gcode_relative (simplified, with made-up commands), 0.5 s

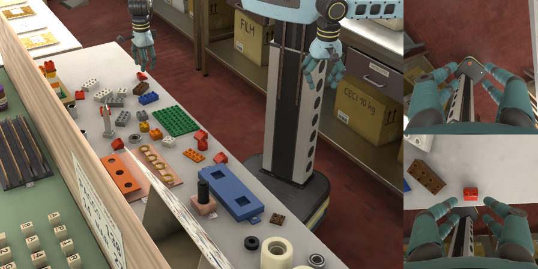R 403 -360 57, 0 0 -100, -44 -90 0, 44, tips 19 -30 131, 19 30 131, -19 30 131, -19 -30 131. L 387 322 194, 0 0 -100, 64 -76 0, 44, tips 19 30 131, 19 -30 131, -19 -30 131, -19 30 131. Base. Camera 1600 832 899, -65 -51 -57, -60 80 -2

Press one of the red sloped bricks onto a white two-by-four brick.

T1 G91 G1 X0.6 Y-1.2 Z-12.5 A-0.5 B0.2 C-0.5 S43.9
